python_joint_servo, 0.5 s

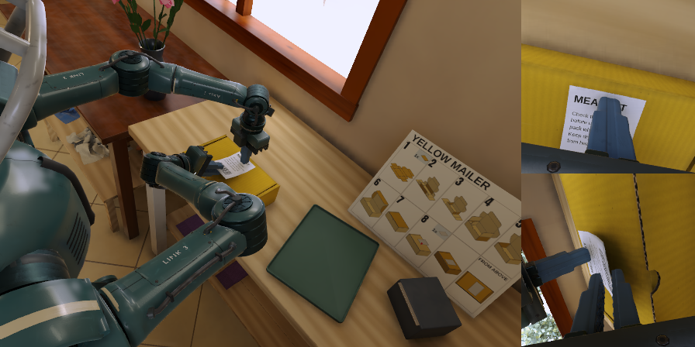R joints 88 -8 -113 91 -154 82 21, 504 128 96, 87 9 -49, -49 -6 -87, 10. L joints 88 17 -95 54 -88 84 -137, 604 134 88, 1 0 -100, 10 -100 0, 0. Torso joints 357. Base. Camera 125 -396 773, 51 48 -71, 80 -57 18
right.servo_j([1.538, -0.144, -1.973, 1.589, -2.683, 1.437, 0.372])
right.gripper.move(0.010)
left.servo_j([1.541, 0.290, -1.655, 0.938, -1.542, 1.472, -2.394])
left.gripper.move(0.000)
torso.move(0.357)
base.move(0.000, 0.000, 0.000)

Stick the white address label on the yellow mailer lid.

right.servo_j([1.541, -0.142, -1.970, 1.638, -2.681, 1.480, 0.390])
right.gripper.move(0.009)
left.servo_j([1.530, 0.282, -1.659, 0.923, -1.542, 1.467, -2.398])
